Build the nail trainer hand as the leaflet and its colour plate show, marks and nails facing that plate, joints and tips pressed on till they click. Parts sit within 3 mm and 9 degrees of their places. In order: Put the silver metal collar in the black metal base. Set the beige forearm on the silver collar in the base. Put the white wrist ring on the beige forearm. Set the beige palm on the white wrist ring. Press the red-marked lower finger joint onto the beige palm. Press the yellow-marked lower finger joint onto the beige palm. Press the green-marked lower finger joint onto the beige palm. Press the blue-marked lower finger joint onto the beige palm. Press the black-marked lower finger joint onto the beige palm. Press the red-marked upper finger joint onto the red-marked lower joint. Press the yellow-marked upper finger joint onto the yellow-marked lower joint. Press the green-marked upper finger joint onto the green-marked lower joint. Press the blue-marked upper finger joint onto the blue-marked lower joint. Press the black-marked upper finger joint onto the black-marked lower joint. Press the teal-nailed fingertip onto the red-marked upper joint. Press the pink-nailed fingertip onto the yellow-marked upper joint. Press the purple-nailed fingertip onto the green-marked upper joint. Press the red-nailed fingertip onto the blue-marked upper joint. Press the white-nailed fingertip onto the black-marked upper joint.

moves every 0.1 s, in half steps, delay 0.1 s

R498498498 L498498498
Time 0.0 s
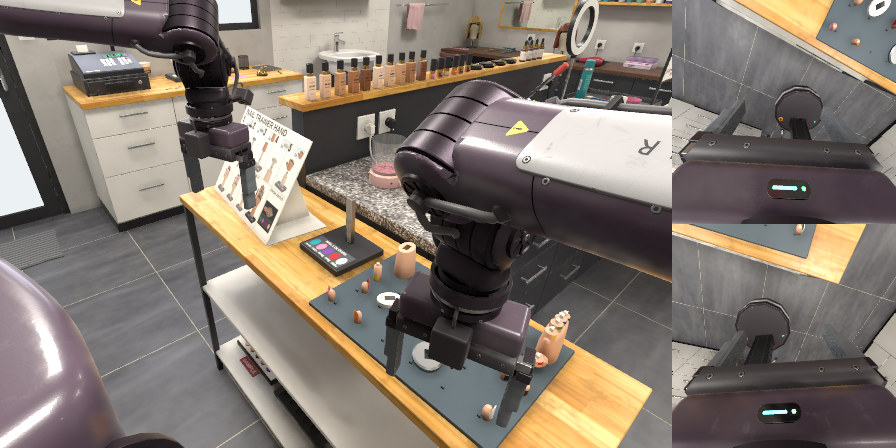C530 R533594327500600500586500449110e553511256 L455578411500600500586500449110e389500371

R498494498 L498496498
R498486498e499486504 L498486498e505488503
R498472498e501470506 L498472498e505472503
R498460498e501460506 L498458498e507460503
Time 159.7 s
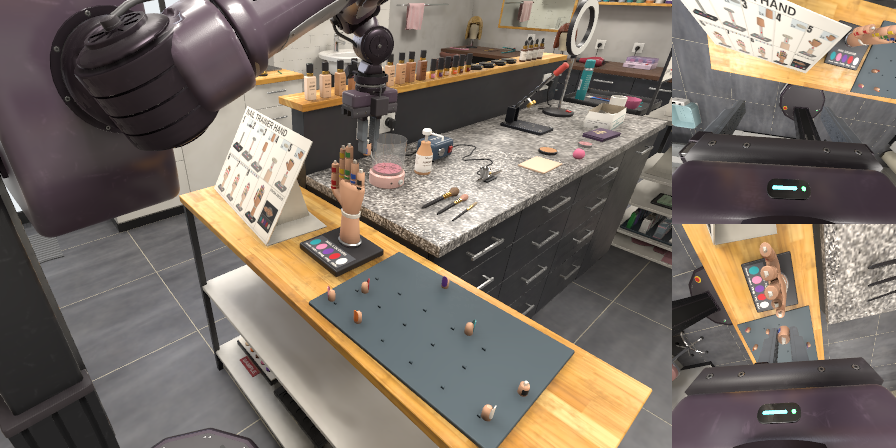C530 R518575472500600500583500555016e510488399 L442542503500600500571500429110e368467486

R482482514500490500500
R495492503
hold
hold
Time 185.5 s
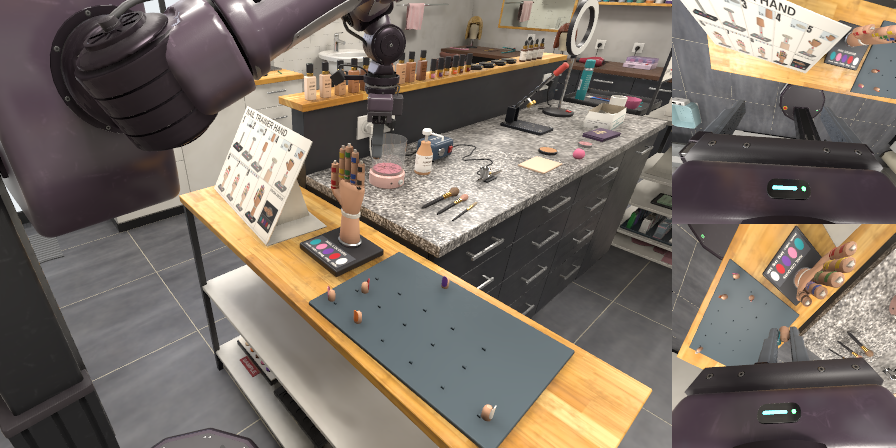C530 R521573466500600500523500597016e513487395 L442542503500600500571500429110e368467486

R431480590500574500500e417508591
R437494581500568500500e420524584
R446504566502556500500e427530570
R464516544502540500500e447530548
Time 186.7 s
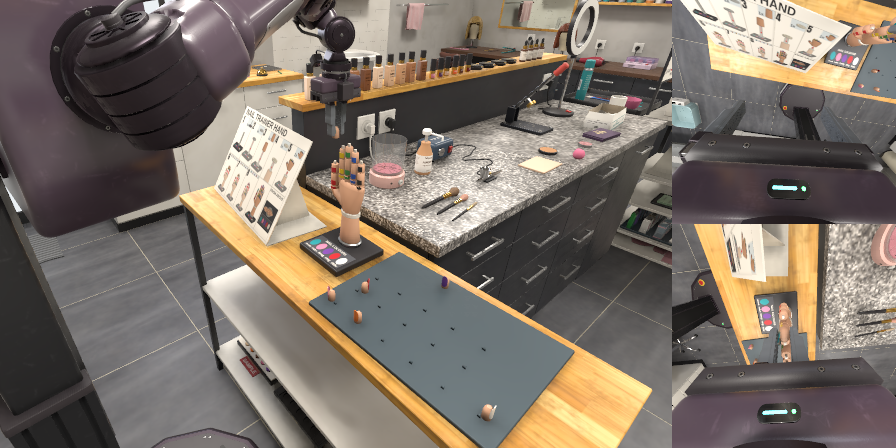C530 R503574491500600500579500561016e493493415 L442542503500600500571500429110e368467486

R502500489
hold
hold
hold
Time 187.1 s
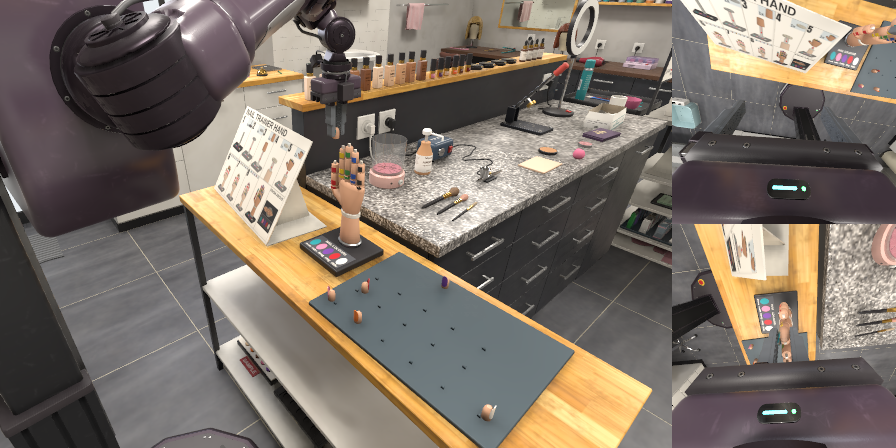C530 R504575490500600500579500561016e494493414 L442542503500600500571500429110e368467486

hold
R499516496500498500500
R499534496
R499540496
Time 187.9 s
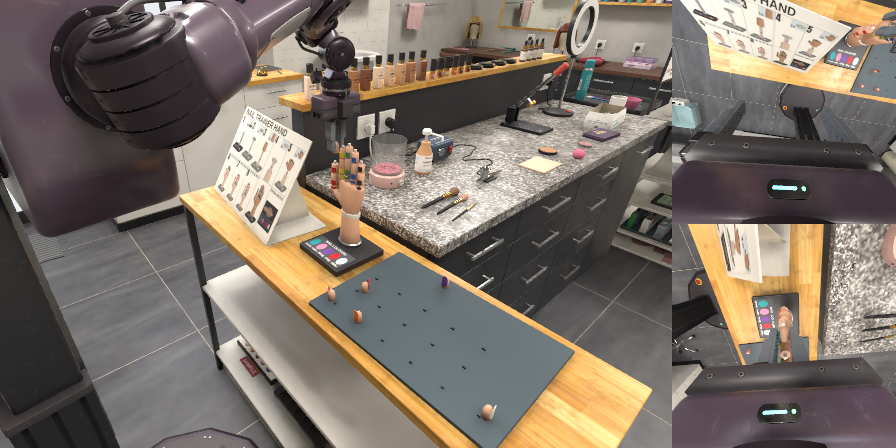C530 R503586491500600500578500563016e495499416 L442542503500600500571500429110e368467486

R499516494
R499514496
R499512496
R499508496500500498500
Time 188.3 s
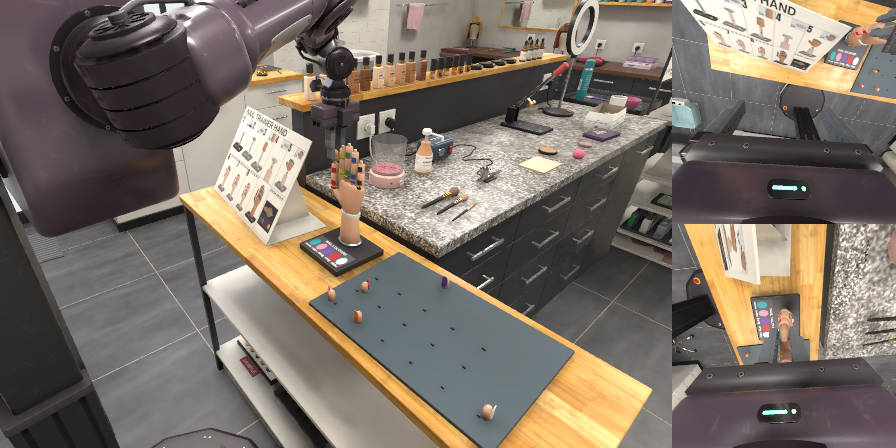C530 R503589491500600500578500563016e495501417 L442542503500600500571500429110e368467486

hold
hold
hold
R499508494498500500500
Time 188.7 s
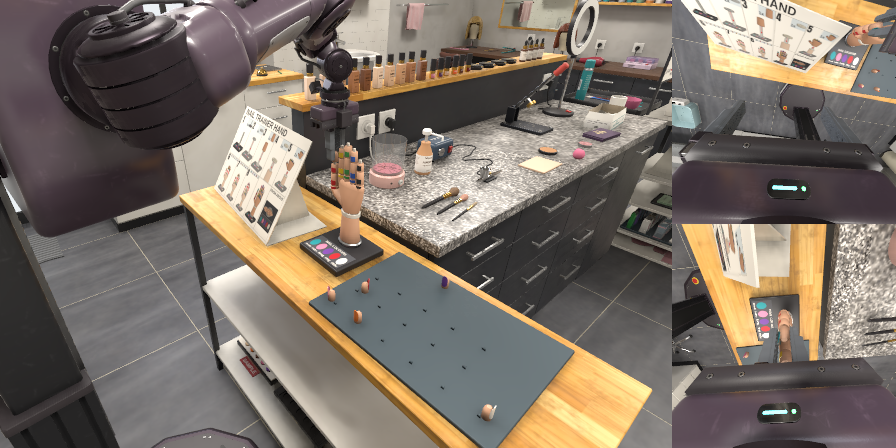C530 R503590491501600500578499563016e495501417 L442542503500600500571500429110e368467486

R499514496496500499500
R497516496
R497518495
R499518494
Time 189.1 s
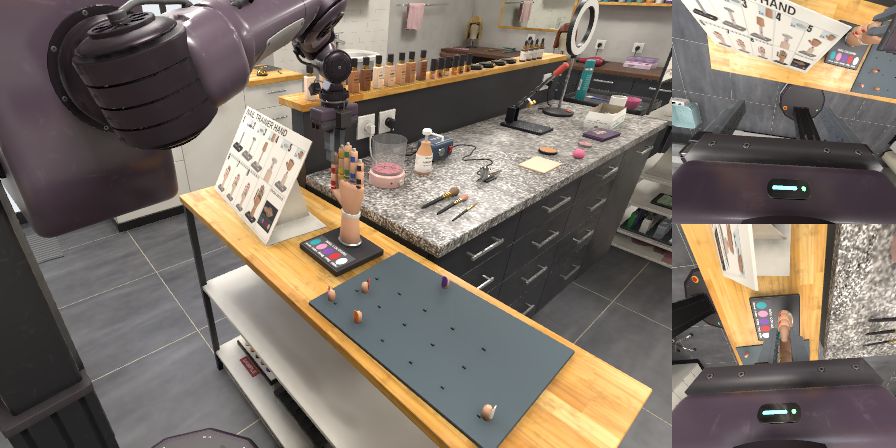C530 R503591491502600498578500563016e492503419 L441542502500600500571500429110e368467486

hold
hold
hold
R502502489502500502513
R503496487503500504500
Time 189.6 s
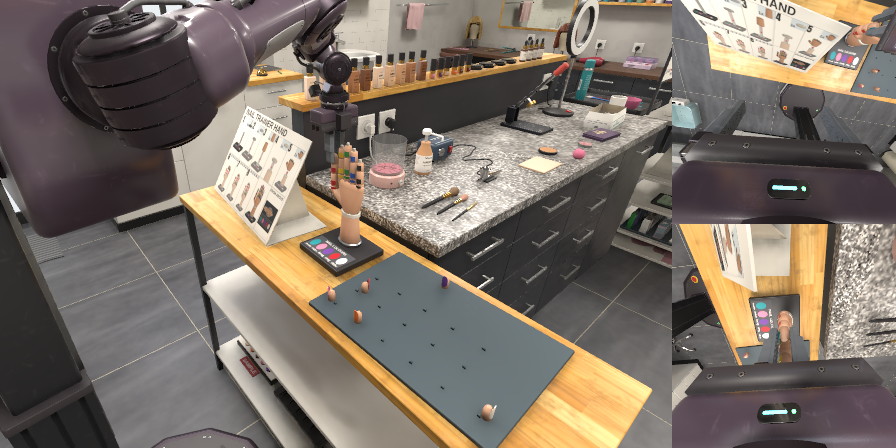C530 R503592491502600498578500563016e494503418 L442542503500600500571500429110e368467486

R502496489503500504500
hold
R499498494
R499492494
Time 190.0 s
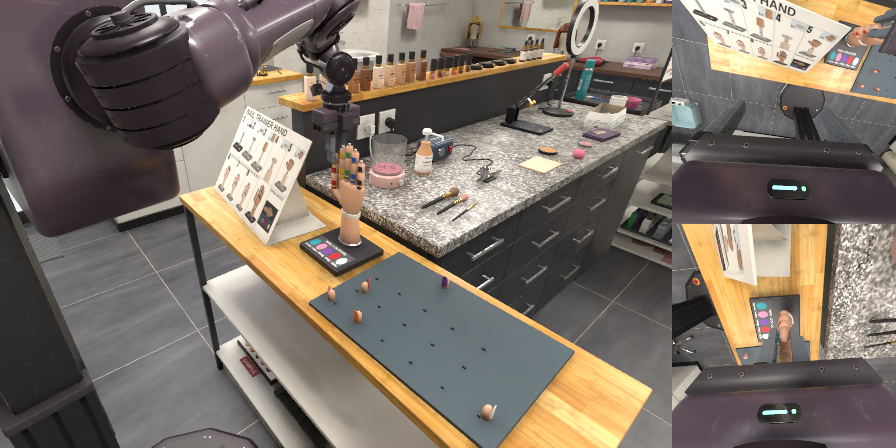C530 R504591490500600500578500563029e496502416 L442542503500600500570500429110e368467486

R499466494
R499434494500502500500
R500410480500508500500
R499408457500516500500e517440464
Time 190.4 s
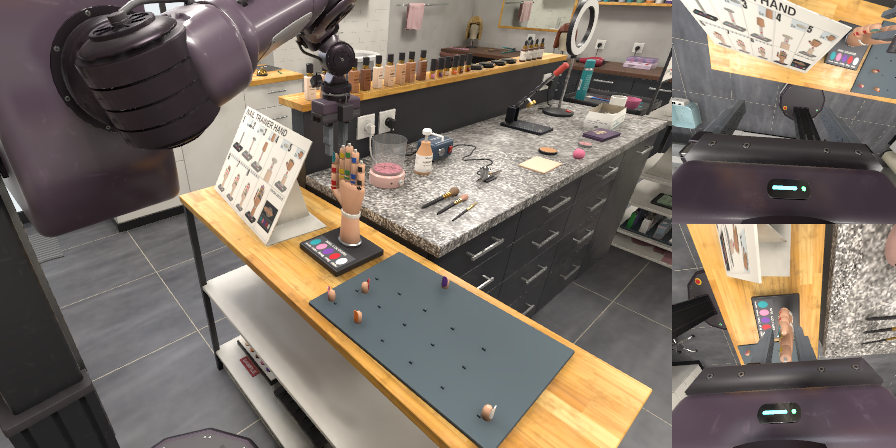C530 R503581490500600500579500562029e496495414 L442542503500600500571500429110e368467486

R500442420500530500500e554450438
R498484392500544500500e577470419
R499524388500548500500e575490419
R498552394498546502500e567514429
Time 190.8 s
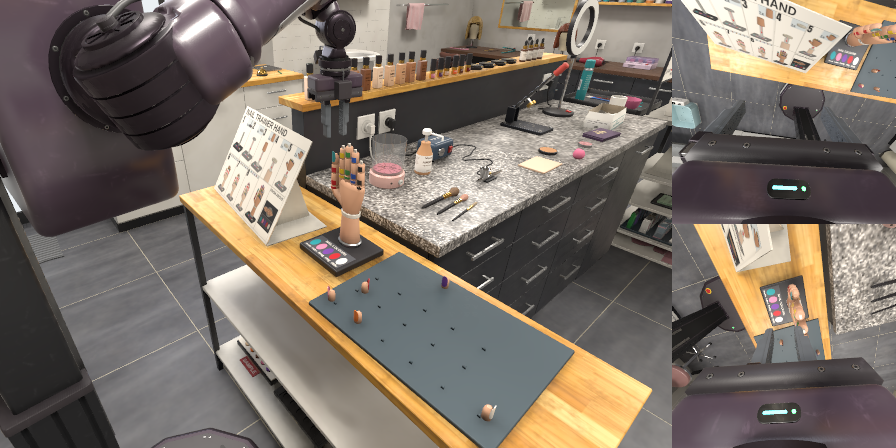C530 R503572473501600501592499539029e511486396 L442542502500600500571500429110e368467486

R496574405498540502500e560536443
R495588415498536500500e551546452
R495592419500534500500e543550460
R496592421500534500500e539554461
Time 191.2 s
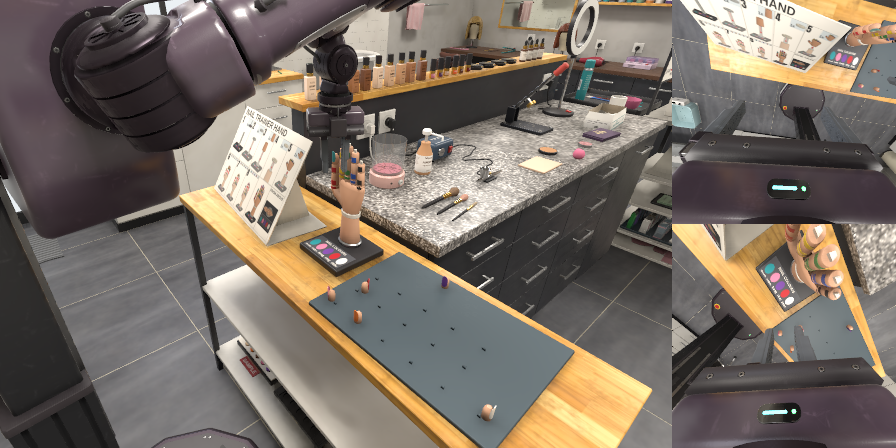C530 R503589453500600500600500510029e523495384 L442542503500600500571500429110e368467486

R497592419500534500500
R498592421500532500500
R498590423500530500500
R497588429500530500500
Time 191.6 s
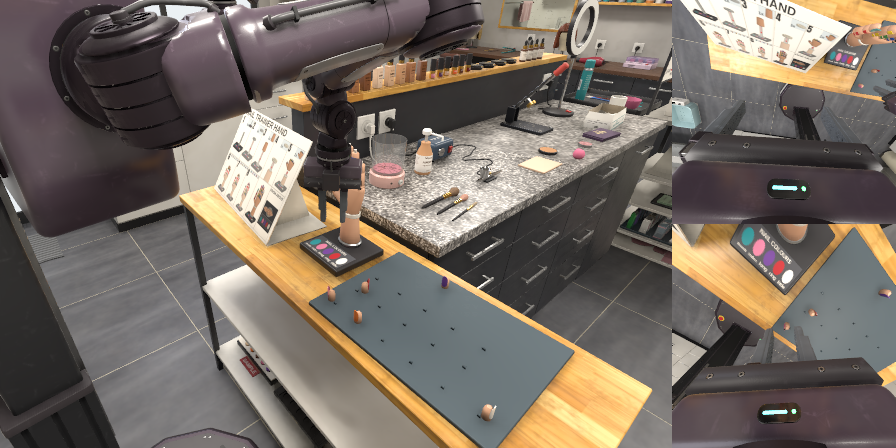C530 R502610436500600500599500485029e530508375 L442542502500600500571500429110e368467486

R496580444500524500500
R498570462500516500500
R497554478500508500500
R498538490
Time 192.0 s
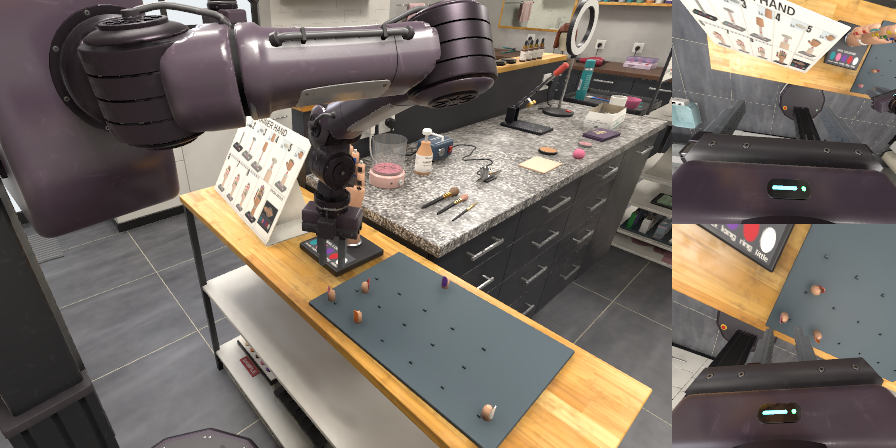C530 R502627425500600500595500469029e532518371 L442542502500600500571500429110e368467486

R500518498
hold
hold
hold
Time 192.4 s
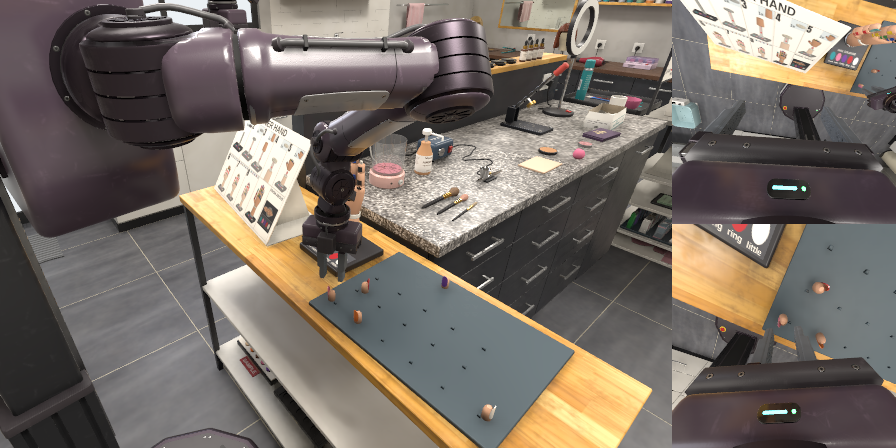C530 R502631425500600500595500469029e532519371 L442542502500600500571500429110e368467486

hold
R498500500500502500500
R498498502
hold
hold
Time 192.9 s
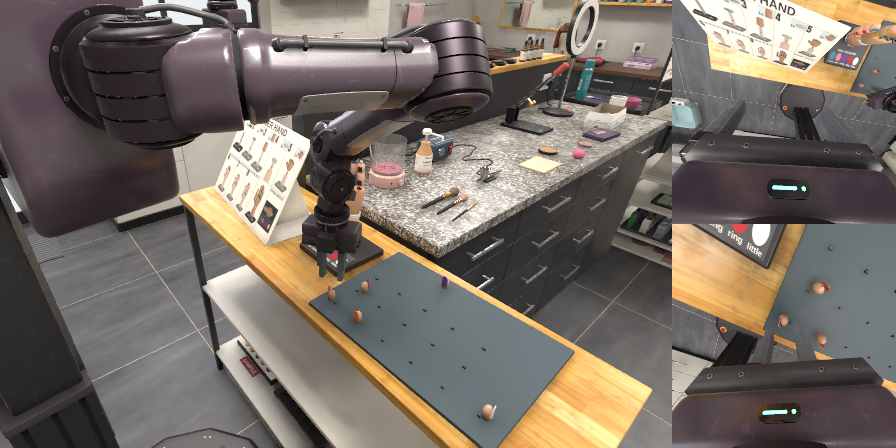C530 R502630425500600500595500468029e532519372 L442542503500600500571500429110e368467486

hold
R500522498500496500500
R498544500500494500500
R498550500
R500544498e496538503
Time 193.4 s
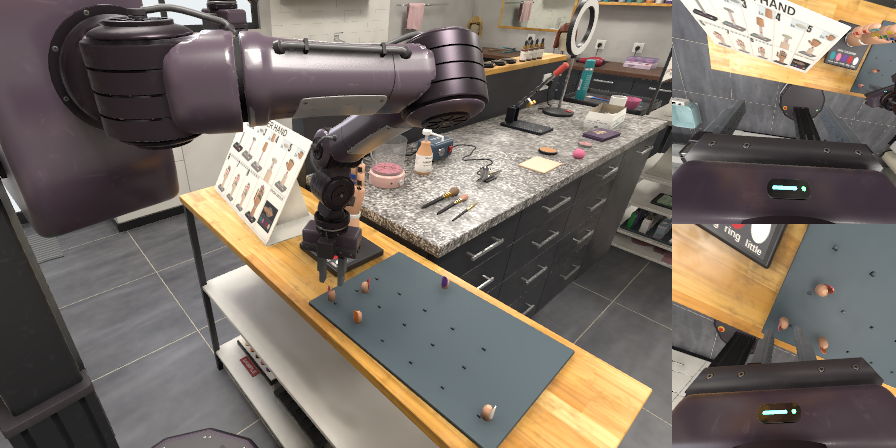C530 R502637426500600500595500470029e531524374 L442542502500600500571500429110e368467486

R499534496e498532498
R499524496e498520500
R498512498
hold
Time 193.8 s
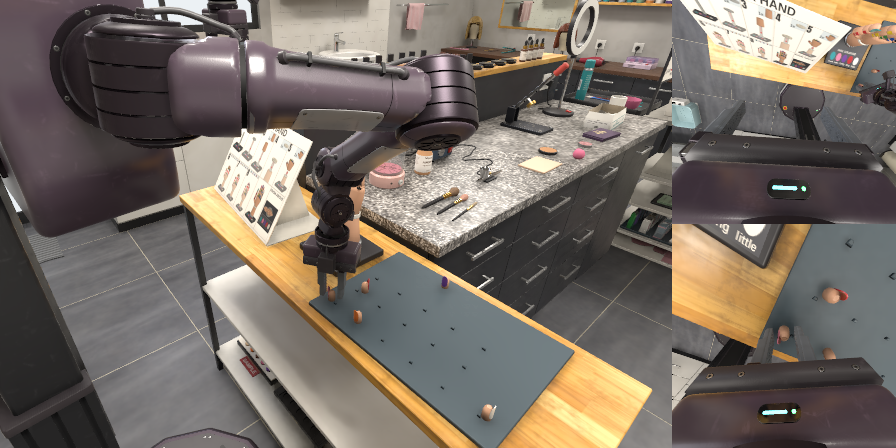C530 R502644425500600500595500470029e530529374 L442542502500600500571500429110e368467486

hold
hold
R500498498502500500471
hold
R500500498
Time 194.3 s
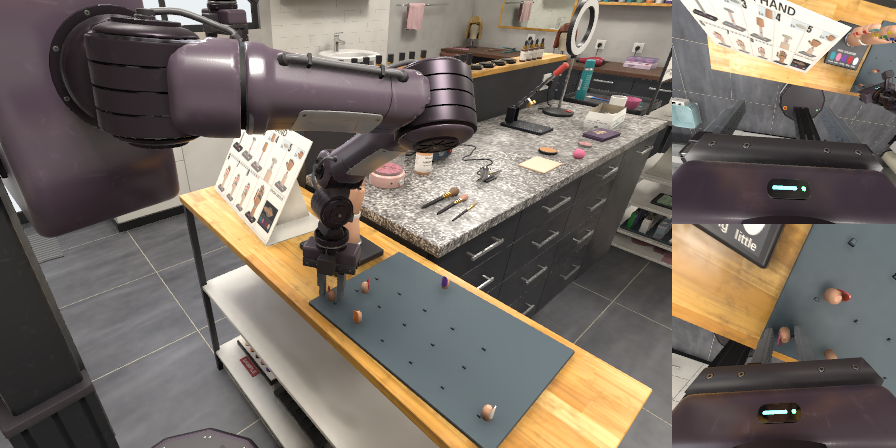C530 R502644425500600500595500470029e530529374 L442542503500600500571500429110e368467486

hold
hold
hold
R500480498
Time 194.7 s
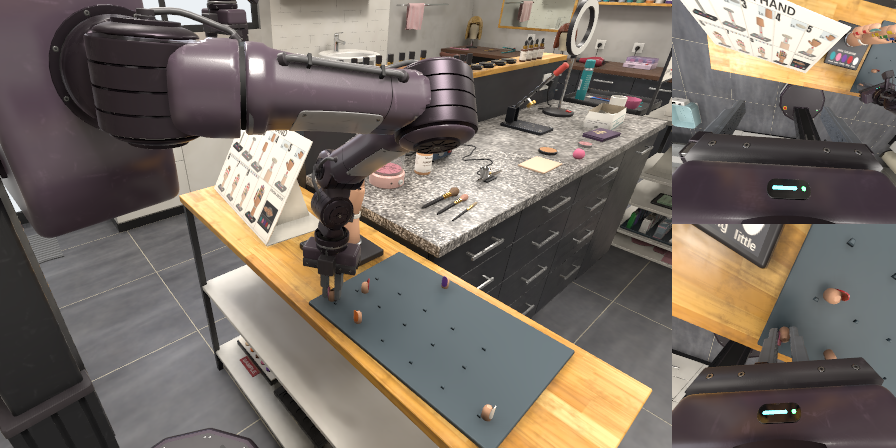C530 R502644425500600500596500470016e530529374 L442542502500600500571500429110e368467486

R500446498
R498412502500498500500
R499390506498496500500e506438489 Le506500501
R501382524498488500500e500432502
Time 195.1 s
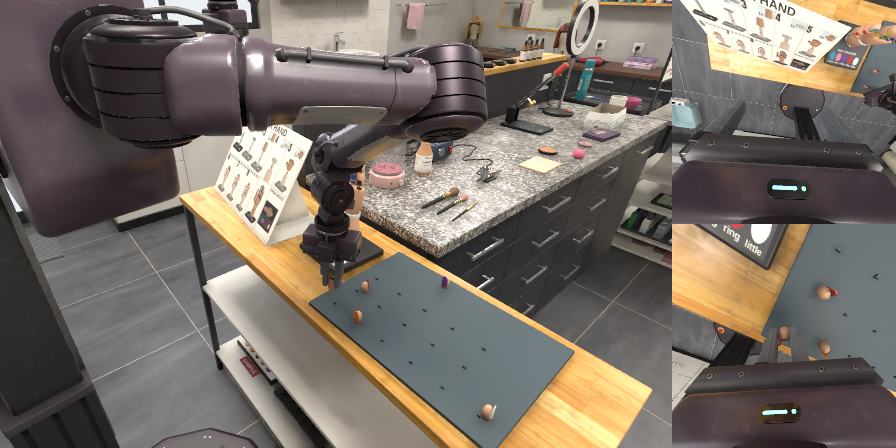C530 R502630426500600501596500471016e532520370 L442542503500600500571500429110e368467486

R504388550498476500500e492438522
R506398570498466500500e483444544
R508406586500460500500e475446556
R509410590500458500500e468448562
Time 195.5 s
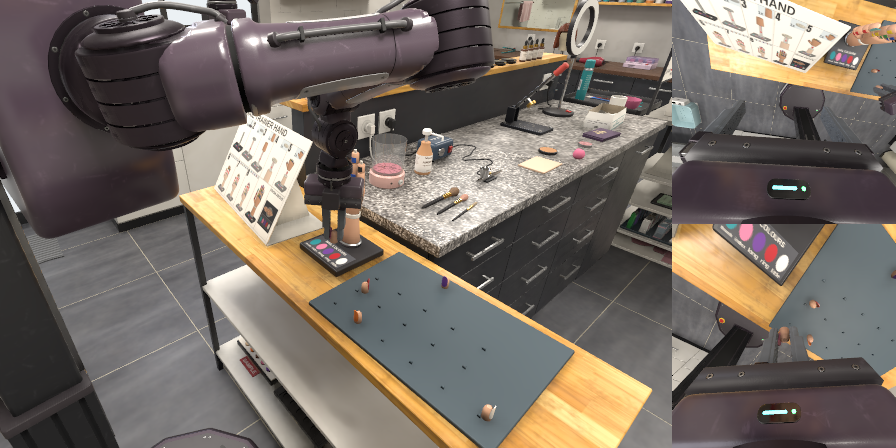C530 R503606438500600500600500491016e529506377 L442542502500600500571500429110e368467486

R509410590500456500500e455434567
R509410590500456500500e446432566
R509410590502458500500e442444565
R508414588502458500500e432446565
